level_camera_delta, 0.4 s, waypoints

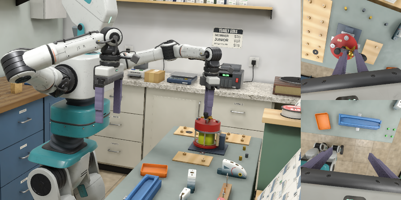R -120 383 1358, 0 100 0, -33 0 -94, 128. L 280 477 1809, 0 100 0, 12 0 -99, 27. Base. Camera 654, 1 23 97, 100 -5 0

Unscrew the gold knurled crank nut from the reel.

R500499501501500500500 L500500500500558500481 B500500500
